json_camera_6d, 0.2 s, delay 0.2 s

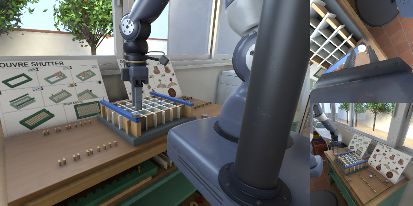R -57 4 550, -1 96 29, 31 28 -91, 37. Base. Camera 317, 2 -96 -29
{"arm": {"position": [-0.057, 0.004, 0.550], "rotation": [0.952, -0.077, 0.296, 0.306, 0.283, -0.909], "gripper": 0.037}, "base": [0.000, 0.000, 0.000]}

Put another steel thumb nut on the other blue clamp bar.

{"arm": {"position": [-0.055, 0.003, 0.552], "rotation": [0.952, -0.074, 0.297, 0.306, 0.282, -0.909], "gripper": 0.037}, "base": [0.020, -0.076, 0.000]}
